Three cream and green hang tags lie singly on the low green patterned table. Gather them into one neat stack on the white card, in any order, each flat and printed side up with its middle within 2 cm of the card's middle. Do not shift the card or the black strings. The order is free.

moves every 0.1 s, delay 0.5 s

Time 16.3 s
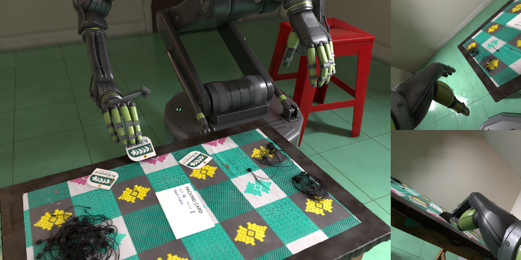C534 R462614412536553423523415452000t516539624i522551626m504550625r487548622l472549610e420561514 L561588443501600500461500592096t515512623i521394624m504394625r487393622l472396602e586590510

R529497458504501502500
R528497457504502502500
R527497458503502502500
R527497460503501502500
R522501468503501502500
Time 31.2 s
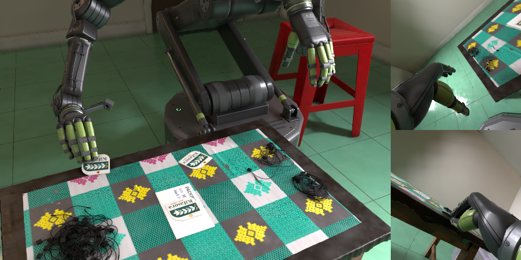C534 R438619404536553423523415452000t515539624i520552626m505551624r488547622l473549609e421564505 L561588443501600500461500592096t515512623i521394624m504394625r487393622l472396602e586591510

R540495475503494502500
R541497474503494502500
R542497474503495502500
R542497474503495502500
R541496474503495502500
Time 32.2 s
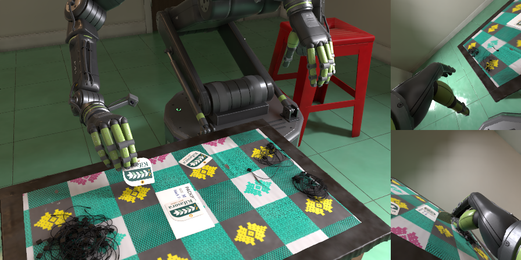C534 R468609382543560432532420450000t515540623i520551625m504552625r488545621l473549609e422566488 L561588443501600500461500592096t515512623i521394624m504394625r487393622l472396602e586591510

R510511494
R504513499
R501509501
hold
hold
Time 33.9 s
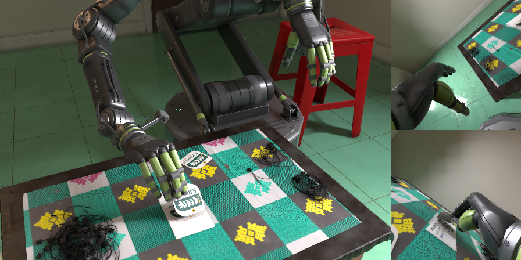C534 R489614369547564439539423449000t515540623i520551625m504552625r488545621l473549609e431570472 L561588443501600500461500592096t515512623i521394624m504394625r487393622l472396602e586591510

Rt500494500i500509499m500507500r500515501l499509500
Rt500497500i500505499r499511500l500507500
Ri500501499l501505500
R500501501504500503500
R498504503510500508500t500500501
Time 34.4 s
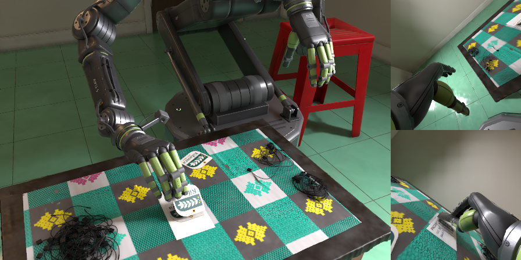C534 R489614369547564439539423449005t515536624i521556626m504556625r488550621l472554609e431570472 L561588443501600500461500592096t515512623i521394624m504394625r487393622l472396602e586591510

R497505504514500511500l500501500
R496505504515500512500
R496505505515500512500
R495504506515500512500
R494502506514500511500
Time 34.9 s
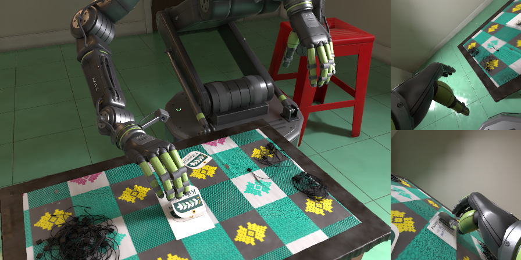C534 R489615370543571444543429444014t515532624i520561625m504561625r487561621l473563609e429567471 L561588443501600500461500592096t515512623i521394624m504394625r487393622l472396602e586591510

R493501506511500509500
R494501505509500507500
R497500504508500506500
R498500503508500506500
R499500502508501506500
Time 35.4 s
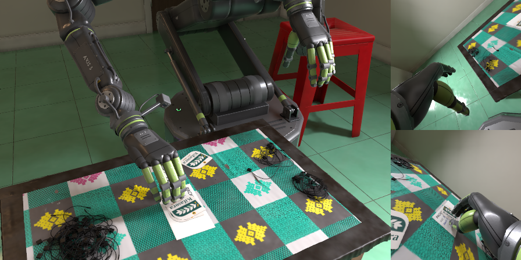C534 R486619373526591467555458428013t515533625i520561625m504561625r487561621l473563609e422548460 L561588443501600500461500592096t515512623i521394624m504394625r487393622l472396602e586591510

R497493503506501505500e503479490
R493474508
R492467511
R497479507
hold
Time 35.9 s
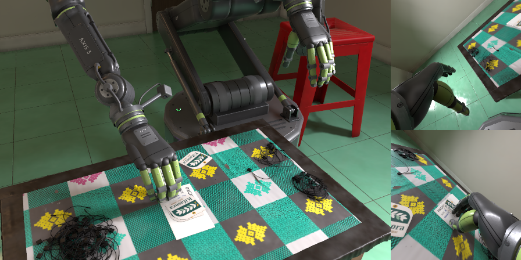C534 R484619376515597481559476423013t515533625i520561625m504561625r487561621l473563609e424533450 L561588443501600500461500592096t515512623i521394624m504394625r487393622l472396602e586591510

hold
hold
hold
hold
R501498500
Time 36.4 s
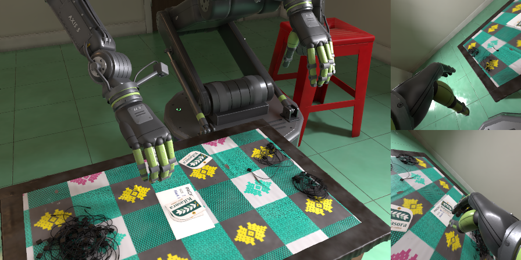C534 R481610379513598484560480422013t515533625i520561625m504561625r487561621l473563609e420524452 L561588443501600500461500592096t515512623i521394624m504394625r487393622l472396602e586590510

hold
R501499501
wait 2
R501499514499497499500t500496500i501503501m500504501r500504500l500504500
R502499528498494498500t500484500i501515501m500516501r500515500l499515500
R502499532497493497500t500473499i500527500m500523500r500527500l498525500
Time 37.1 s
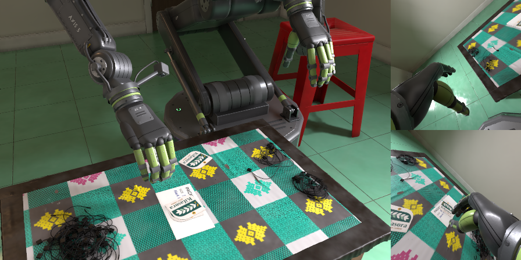C534 R482609379513598484560480422013t515533625i520561625m504561625r487561621l473563609e420524452 L561588443501600500461500592096t515512623i521394624m504394625r487393622l472396602e586590510

R502500523498495498500t500465500i500535500m500535500r501529502l499530496
R502501513499497499500t500468498i500531498m500529500r501526501l499526493
R502501508499498499500i500519498m500523499r500518499l501515494
R501500508499498499500r500513498l501508496
R501500508l501503498
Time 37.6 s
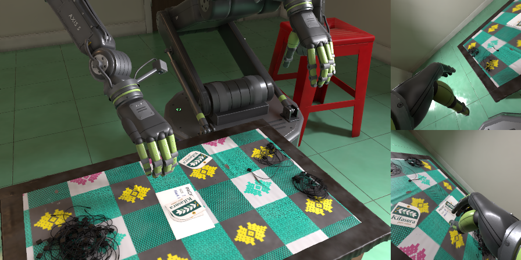C534 R482609386516597483564477426030t515524625i521569626m504569626r487570622l472572610e416524458 L561588443501600500461500592096t515512623i521394624m504394625r487393622l472396602e586590510

R501500507499499499500r500504500
R501501508499498499500
R502500508e497504506 Le500500499
R503500508499499499500e497505507 Le501500499
R502501509499498500500e497504508 Le501500499
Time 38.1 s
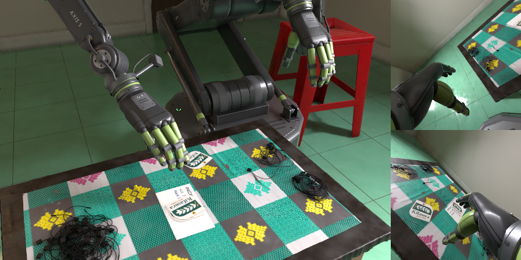C534 R483609393519597482567474431096t515488623i521606624m504606625r488604622l472603603e415524461 L561588443501600500461500592096t515512623i521394624m504394625r487393622l472396602e586590510

R501500509499498500500e498505508
R502500508499498499500e497504508
R502500508500498499500e497503508
R501499508500498499500e498504506
R502505516499496499500
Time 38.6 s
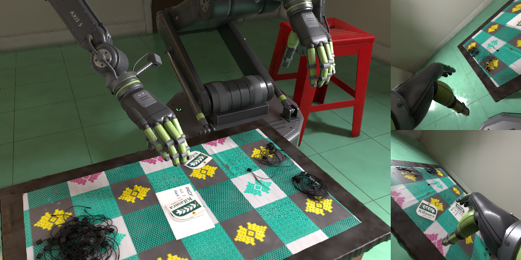C534 R483610397521596482569472433096t515488623i521606624m504606625r488607622l472602604e414525464 L561588443501600500461500592096t515512623i521394624m504394625r487393622l472396602e587590510

R502511526498494498500
R501516531497494497500
R501522531497494497500
R502522524498495498500
R501515511
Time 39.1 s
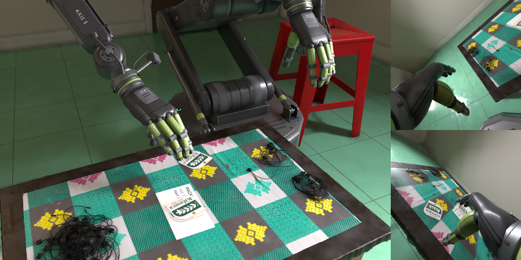C534 R483610401523595480571470436096t515488623i521606624m504607625r488607622l472602603e412528469 L561588443501600500461500592096t515512623i521394624m504394625r487393622l472396602e587590510

R501507503
hold
hold
hold
hold
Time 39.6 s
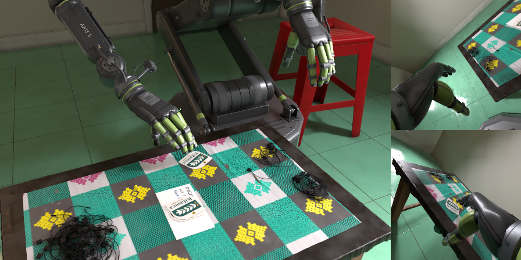C534 R484620415529593478575464445096t515488623i521606624m504607625r488607622l472602603e410540481 L561588443501600500461500592096t515512623i521394624m504394625r487393622l472396602e587590510

hold
R499499499
hold
R500500500
hold
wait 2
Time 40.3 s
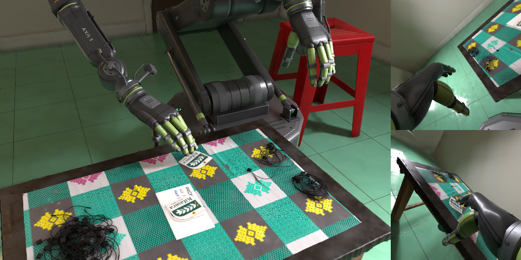C534 R484621415529593479575464445096t515488623i521606624m504607625r488607622l472603603e411540481 L561588443501600500461500592096t515512623i521394624m504394625r487393622l472396602e587590510

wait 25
R502507498500499499500
R504514496499499498500
R503514496498500498500
R502512500498501498500
R502509510497505496500
R501508518496511494500m500498501
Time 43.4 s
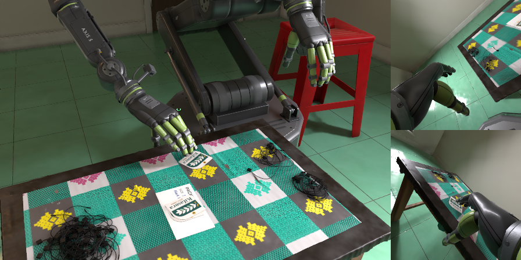C534 R484622415529593479575464445096t515488623i521606624m504607625r488607622l472603603e411541481 L561588443501600500461500592096t515512623i521394624m504394625r487393622l472396602e587590510

R500507522495513493500m500496501
R499507521494513494500
R499507520493514494500i500497501m500495501
R500506519493514494500m500494501
R500506519493514495500i501497501
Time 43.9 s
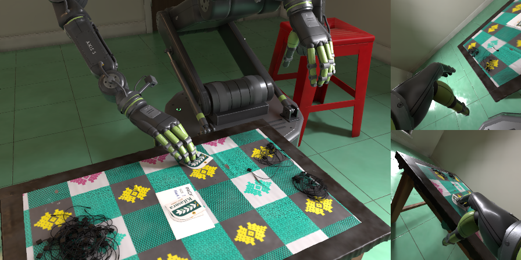C534 R485628416534590473570456443096t515488623i521607624m504610624r488607622l472603603e415554493 L561588443501600500461500592096t515512623i521394624m504394625r487393622l472396602e587590510

R500506518493513496500m500494501
R500506518492514496500m500495502
R500505517493513496500i500497501
R499504510496508498500
Rm500495501
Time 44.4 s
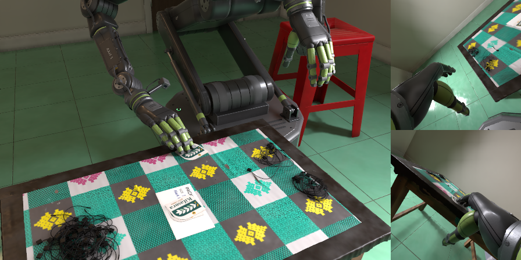C534 R484631426536580452547441435096t515488623i521606624m504608625r488607622l472603603e431570525 L561588444501600500461500592096t515512623i521394624m504394625r487393622l472396602e587590510

hold
R499501501
hold
Rm499495500
R498502501
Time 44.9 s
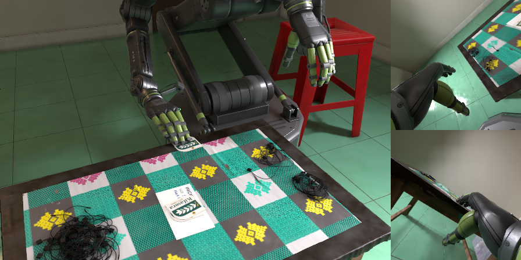C534 R484632433530572437531430435096t515488623i521606624m504607626r488607622l472603603e450575540 L561588444501600500461500592096t515512623i521394624m504394625r487393622l472396602e587590509

R498501503501501500500
R498497503i500498500
R500490500
R503486493496500498500
R507484488490500495500i500502500m500502500e516511498
R509485485487500494500m501504500
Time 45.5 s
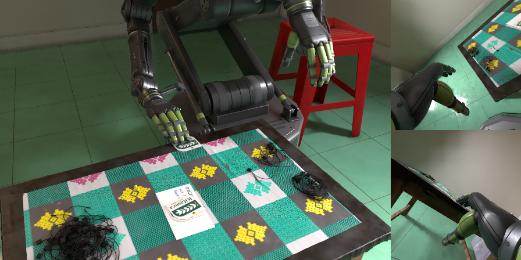C534 R484632433530571437531430435096t515488623i521605624m504606625r488607622l472603603e450575540 L561588443501600500461500592096t515512623i521394624m504394625r487393622l472396602e587590509

R510486484486500494500i500502500
R507490488489500495500
hold
hold
hold
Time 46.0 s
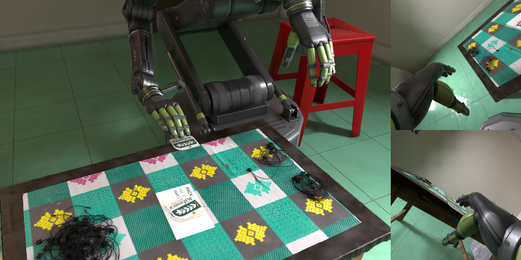C534 R486626430533564430527423442096t515488623i521605624m503603626r488607622l472603603e455578540 L561588443501600500461500592096t515512623i521394624m504394625r487393622l472396602e587590509

Rt500515502m500490500r500493500l500493504
Rt499527502i501492502m500480501r499483503l498490505
Rt499542502i501481505m499481501r498480503l496483507
Rt500534500i502480504m498488503r498481501l497482506
Ri501480502m498489502r499481499l496486504
Ri500480501m499489502r501481498
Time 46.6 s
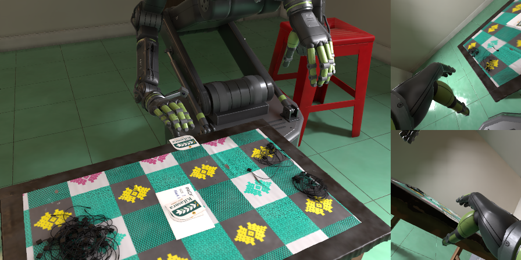C534 R488623426536553423522415452096t515488623i521606624m504606626r488607622l472603603e458581537 L561588443501600500461500592096t515512623i521394624m504394625r487393622l472396602e587590509

Rt501509497i499482499m500486500r501485499l499497500
Rt501509497m501486499r501486498
Rm501486498r501491499l501498500
Rt501509496m501486497r501494499l502494500
Rt501509496m501487497l502493500
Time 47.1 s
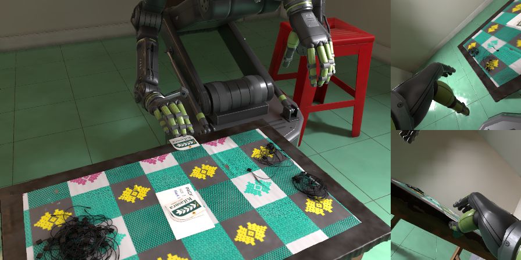C534 R488623426536553423522415452035t515530626i523578629m502582629r486578624l467579612e458581538 L561588443501600500461500592096t515512623i521394624m504394625r487393622l472396602e587590509

Rt501510496
Rt502508497l502496499
R502497498t500492502i500490497m500497500r500494500l503507497
Rt500497501i499486496m500499499r500487500l503496497
R502497498t500500501i499487496m500499499l502484498
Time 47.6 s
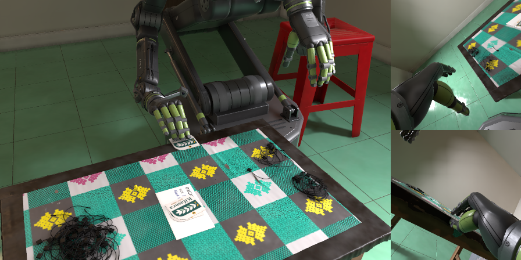C534 R488623427536553423523415452010t515536623i521560628m504561627r488561622l468574612e458581538 L561588443501600500461500592096t515512623i521394624m504394625r487393622l472396602e587590509

R501497499t501506499i500496499m500499499l501476499
hold
Rt501508498r500499500
Rt501508498m500499500
Rt501508498m500499500r500498499
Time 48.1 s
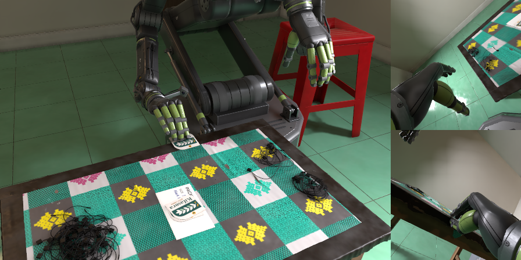C534 R488622426536553423522415452004t515533623i521549625m504554625r487552622l472570609e458581538 L561588443501600500461500592096t515512623i521394624m504394625r487393622l472396602e587590509

hold
R501497499
R501492499t500508498
R502486497
R503481495m500499500
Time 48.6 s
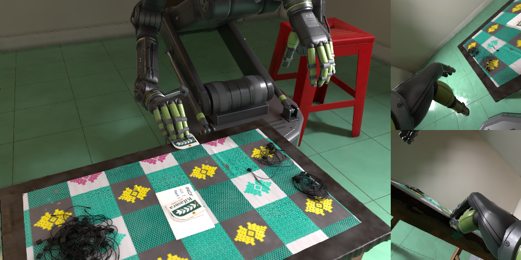C534 R488622427536553423522415452002t515533624i521549625m504552624r487548622l473549609e458581538 L561588443501600500461500592096t515512623i521394624m504394625r487393622l472396602e587590509

R504480490t500505499i499494498
R503481485i499492497
R503484473502501501500t501506499i499491497m500498500
R503490458503501502500t501509497i499494497r501498499
R502495449503501502500t501511497m500498500
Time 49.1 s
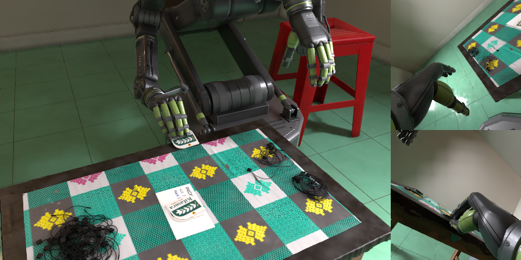C534 R488618426536553423522415452000t515536623i521549625m504552624r487547621l473548609e456580539 L561588443501600500461500592096t515512623i521394624m504394625r487393622l472396602e587590509

R501497448504502502500t501512496i498493497m500498499
R502497448504502502500t501512496i499491496
R502497448504502502500i499490496
R501497447503502502500
R501497448503502503500
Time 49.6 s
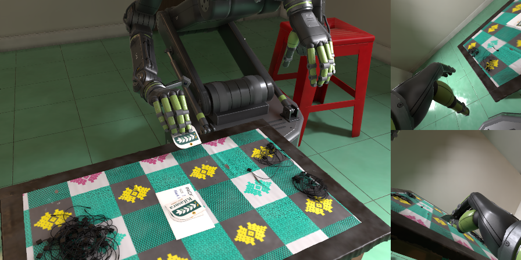C534 R489610411535556424523417449000t515536624i521547625m504550624r488547621l473548609e450584525 L561588443501600500461500592096t515512623i521394624m504394625r487393622l472396602e587590509

R501498454503501503500
R500502465503501502500
R500508478
R501513491
R501512498
